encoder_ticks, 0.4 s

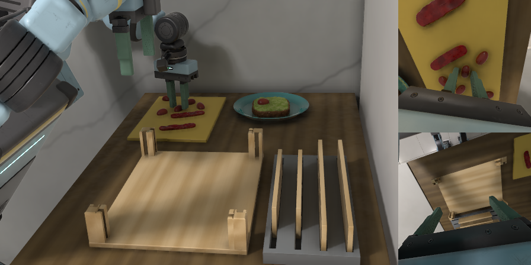R joints 167 -1 -76 65 -57 115 -102, 430 45 293, 0 0 -100, 0 100 0, 110. L joints 62 121 -29 117 115 -75 80, 358 518 29, 1 0 -100, -94 34 -1, 29. Torso joints 226. Base. Camera 765 -873 557, -23 89 -39, 97 22 -6
3943,2034,1182,2785,1398,3358,892,110,2748,3430,1717,3384,3357,1192,2960,29,226,0,0,2048

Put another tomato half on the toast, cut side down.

3943,2034,1182,2785,1398,3358,892,110,2747,3429,1712,3387,3353,1198,2962,29,226,0,0,2048
